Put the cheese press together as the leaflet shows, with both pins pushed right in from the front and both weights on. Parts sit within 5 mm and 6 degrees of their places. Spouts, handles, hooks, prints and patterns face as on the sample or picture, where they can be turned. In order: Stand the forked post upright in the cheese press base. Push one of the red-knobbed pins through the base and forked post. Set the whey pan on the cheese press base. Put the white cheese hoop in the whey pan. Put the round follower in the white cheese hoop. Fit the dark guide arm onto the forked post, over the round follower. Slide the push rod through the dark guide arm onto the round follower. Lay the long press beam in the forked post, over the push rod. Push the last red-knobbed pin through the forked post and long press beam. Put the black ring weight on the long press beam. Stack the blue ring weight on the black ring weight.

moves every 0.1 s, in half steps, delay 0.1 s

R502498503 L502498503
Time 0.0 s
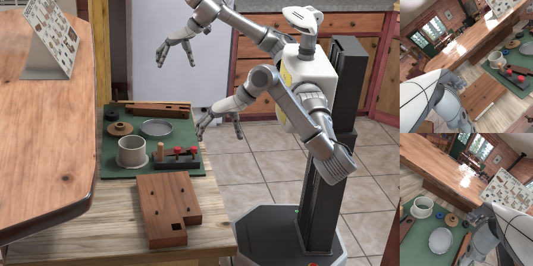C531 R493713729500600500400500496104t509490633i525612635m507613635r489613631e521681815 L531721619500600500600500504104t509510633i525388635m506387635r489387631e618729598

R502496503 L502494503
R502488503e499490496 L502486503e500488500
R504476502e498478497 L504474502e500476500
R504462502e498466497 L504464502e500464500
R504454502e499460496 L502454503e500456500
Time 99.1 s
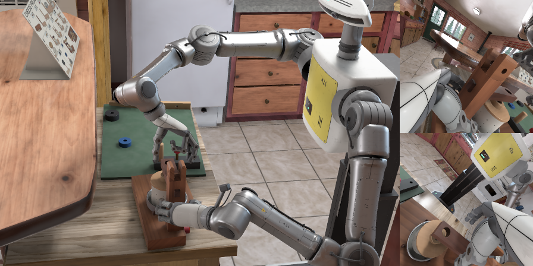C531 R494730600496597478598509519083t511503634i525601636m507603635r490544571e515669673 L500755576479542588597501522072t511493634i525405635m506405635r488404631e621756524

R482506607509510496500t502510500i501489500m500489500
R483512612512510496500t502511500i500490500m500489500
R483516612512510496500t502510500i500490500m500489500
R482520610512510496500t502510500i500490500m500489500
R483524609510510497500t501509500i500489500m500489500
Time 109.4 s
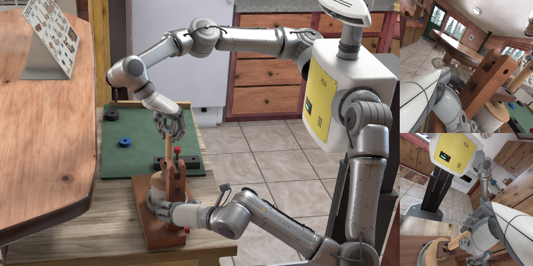C531 R492716605504600498596496473013t516536633i525563634m507567635r489547560e515664677 L500755576479542588597501522072t511493634i525405635m506405635r488404631e621756523

R502508503496500501500t498518494i499495498
R502508503t498517494
R502508503t498517494
R504510502t498517494
R504510502t498519493i499494498
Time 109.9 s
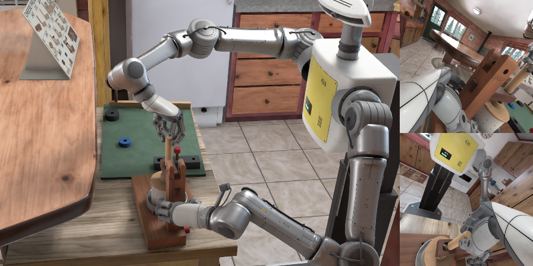C531 R492718604503600497596496473013t516536633i525563634m507567635r489547560e514665678 L500755576479542588597501522072t511493634i525405635m506405635r488404631e621756523

R502514503t499523491i498492497m499486493
R502498503t499526489i498490496m499484492
Rt499526490
Rt499526490
Rt499525490
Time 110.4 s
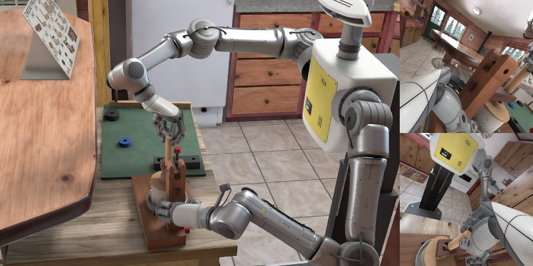C531 R492718604503600497596496473012t516537633i525563634m506567634r489547560e514666677 L500755576479542588597501522072t511493634i525405635m506405635r488404631e621756524

Rt499526489
Rt499526489
R502500503t498519493i499494498m500487495r500500499
R502502503t497517494i499495498m500488495
R502506503t497517494
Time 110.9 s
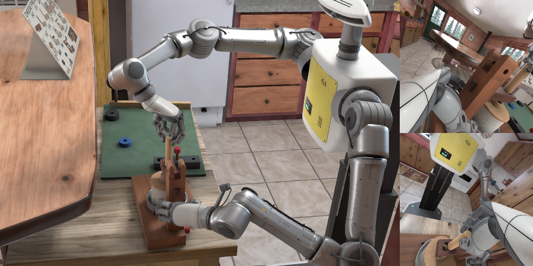C531 R492718604503600497596496473012t516537633i526563634m507567634r489547560e514666678 L500755576479542588597501522072t511493634i525405635m506405635r488404631e621756523

R502510503t498520492i498493498m500487494
R502514503t498524490i498492497m499485493r500500501
R502518503t499527488i498490496m499484492
R502522503t499527489m499484493
R501498502t499527489
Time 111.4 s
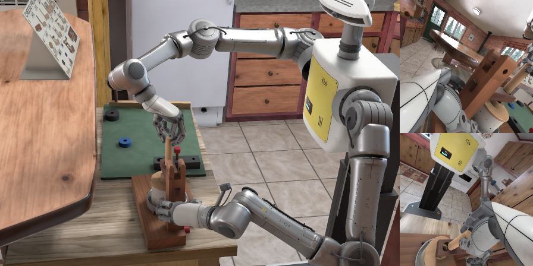C531 R492719605503600496596496473011t516537633i525562633m506567633r489547560e514666678 L500754576479542588597501522072t511493634i525405635m506405635r488404631e621756524

Rt503528488i498491497m500485495
Rt503527488i499495498m499483493
Rt502527488m499482492
Rt502526489m499481491
Rt502525489
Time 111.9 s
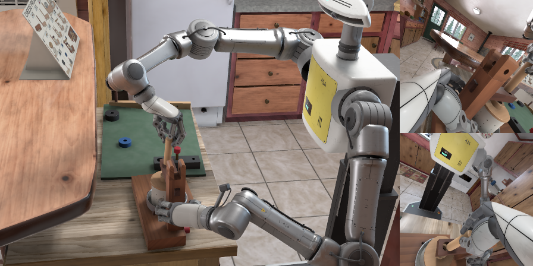C531 R492718604503600497596496473008t517540632i525559632m506569635r489547560e514666677 L500755576479542588597501522072t511493634i525405635m506405635r488404631e621756523

R502496503t501518493i499498499m500484492r500500499 Lt501496500i500504500m500503500r500503500
R502494503t500514495i499500500m500485494 L498498501t501493500i500507500m500507500r500507500
R502490506497500500500t500514495 L498498501t502490500i500510500m500510500r500510500
R501490512493500498500t500514495i500499500 L498498501t502489500i500511500m500511500r500511500
R500490517492500496500t500515495m500485493r500500501 L500498503t502489501i500511500m500511500r500511500
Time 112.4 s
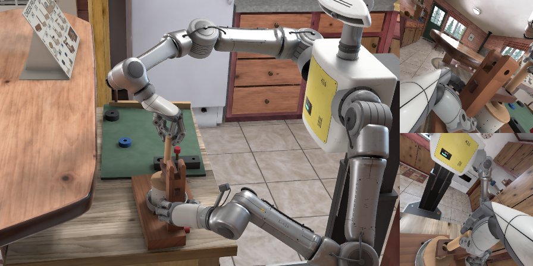C531 R492717605504600495596495473010t517539632i524560633m506569635r489547559e514665679 L500755575479542588597501522053t513484634i525415635m506415635r488414631e621756523

R500492517491500494500t500516495 Lt502490501m500511500r500511500
R500492517489500495500t500516495 L501498504t501491501i500498500m500499500r500505500
R502494513492500496500t500516494 Lt500491498i499505499m500502499r500501500
R501494512496500498500t500515494 Lt502478494i499512498m500505498r500503499
R503496508497500500500t500515494 Lt503468489i498521495m500512496r500506499
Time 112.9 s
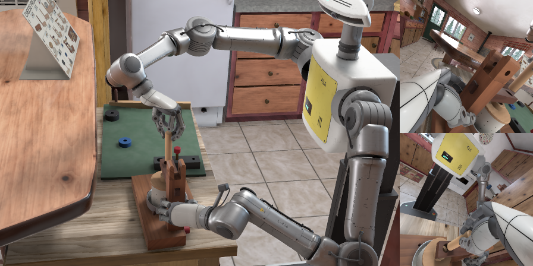C531 R491716608508599488596489474010t517539633i525560633m507569635r489547560e513666684 L499755576479542588597501522044t514478634i525418635m506418636r488419632e620756523

Rt500514495i499500500 Lt502469490
Rt500515495 Lt503467490i498522495m500513497
Rt500515495m499484493 L503500500t503467490i499521495
Rt500515495 L503504500t503467490
Rt500516494 L504506502t503466489
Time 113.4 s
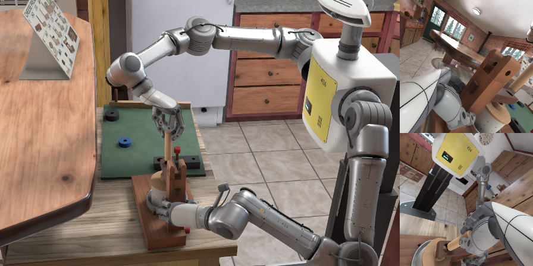C531 R491716608508599487596489474010t517539633i524560633m506569635r489547560e512666685 L499755575479542588597502522042t514478634i525420635m507420635r488420632e620756523

Rt500515495 L504510502502500499500t503466489
Rt500515495 L502514503503500500500t503466490
Rt500515495i500499500 L502518503t503467490
Rt500515494 L504522502t503467490
Rt499515495 L504524502t503467490
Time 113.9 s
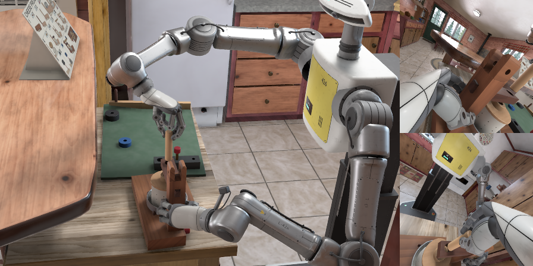C531 R492715608507599487596489474010t517539633i524560633m505569635r489547560e512666685 L499755575478540589597502523042t514478634i526420635m507420636r489420632e621756524

Rt499515495 L503528500500502497500t503467490
Rt499514495 L503526500502502499500t503467490
Rt499514495i500501500 Lt503467490
Rt499514495 L504512502t503467490
Rt499514495 L504506502t503467490
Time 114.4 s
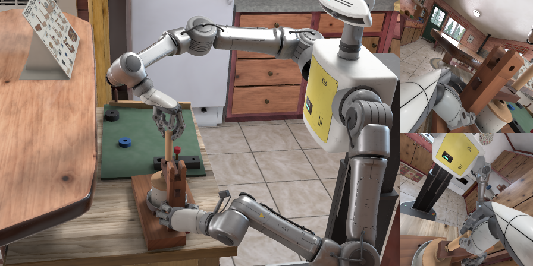C531 R492715608508599487596489474010t517539633i525560633m505569635r489547560e512667685 L499757575479539590597502522042t514478634i526420635m507420636r489420632e622756524

Rt499514495 L504502502t503467490
Rt499514495i500499500m501484492 L504500502t503467490
Rt498514495 Lt503467490
Rt498514495m500484492 Lt503466490
Rt498515495 Lt503466490
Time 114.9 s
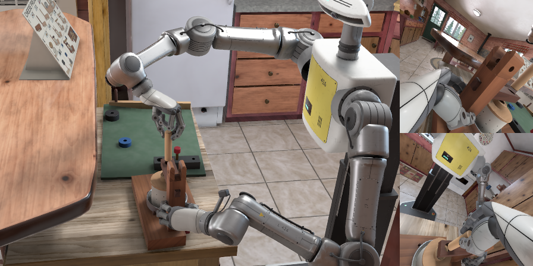C531 R491716608508599487596489474011t517538633i525561634m507568635r489547560e512666685 L499757575479540589597502522042t514478634i526420635m507420636r488420632e622756524

Rt499515495m499485493 Lt503467490
R504500502501500502500t499515494 Lt503467489
R506504501504500502500t499516494 Lt503467489
R507506500507500502500t499516494 Lt503466490
R506508498507500502500t499516494 Lt503467490
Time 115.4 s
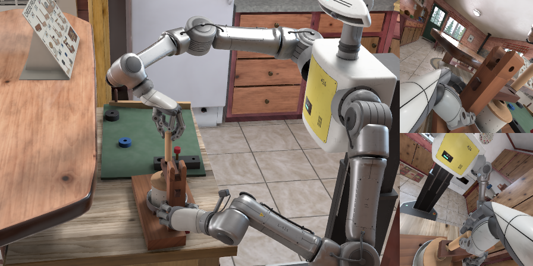C531 R491716608507599489596491474011t517538633i525561634m507568635r489547560e513666685 L499757575479540589597502522042t514478634i526420635m507420636r488420632e622756524

R504510499504500502500t499516494 Lt503467490
R504510502t499516494m499484492 Lt503467489
R504510505t499516494 Lt503466489
R502510503t499516494 Lt503466489
R502510503t499517494 Lt503467490
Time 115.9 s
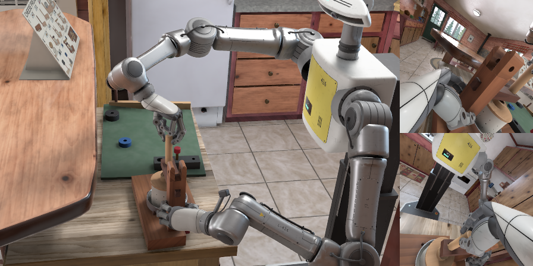C531 R492719607506599492596492473010t517538633i525561634m505568634r489547560e513667683 L499757575479540589597502522042t514478634i526420635m507420636r488420632e622756524

R502510503t499517494 Lt503467490
R502510503t498517494 Lt503467490
R502510503t498517494 Lt503467489
R502510503t498517494 Lt503467489
R504510502t498517494 Lt503467490
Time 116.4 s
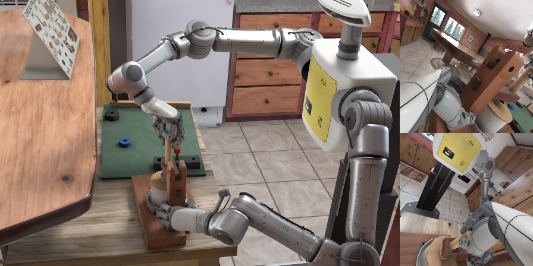C531 R492722608506600492596492473010t517538633i525561634m505568634r489547560e513668683 L499757575479540589597502522042t514478634i526420635m507420636r488420632e622756524

R504510502t498517494 Lt503467490
R502510503t498517494 Lt503467490
R502510503t498517494 Lt503467490
R504508502t498516494 Lt503467490
R504508502t498516494 Lt503467490
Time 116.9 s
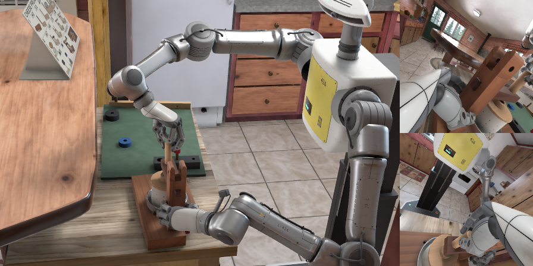C531 R492725607506600492596492473010t517538633i525561634m505568634r489547560e512670683 L499757575479540589597502522042t514478634i526420635m507420636r488420632e622756524

R502510503t498516494 Lt503467490
R502510503t498517494 Lt503467490
R502510503t498517494 Lt502467490
R504510502t498516494 Lt502467490
R504510502t497516494 Lt502467490
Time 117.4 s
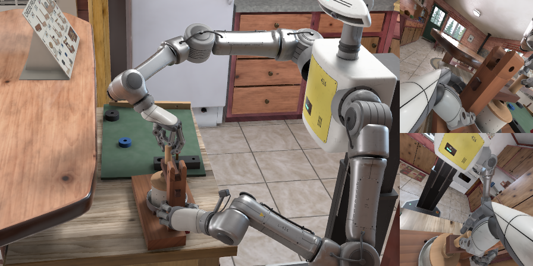C531 R492728608506599492596492473010t517538633i525561634m505568634r489547560e512672683 L499757575479540589597502522042t514478634i526420635m507420636r488420632e622756524

R502510503t497516494 Lt502467490
R502510503t497516494 Lt502467490
R502510503t497516494 Lt502467490
R504510502t497516494 Lt502467490
R502510503t497516494 Lt502467489
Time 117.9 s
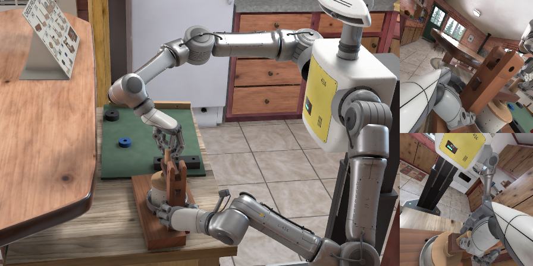C531 R492732608506599492596492473010t517538633i525561634m505568634r489547560e512674683 L499757575479540589597502522042t514478634i526420635m507420636r488420632e622756524

R502510503t497516494 Lt502467490
R502508503t497516494 Lt502467490
R502506503t497516494 Lt502467490
R502504503t497516494 Lt502467490
R502504503t497516494 Lt502467490
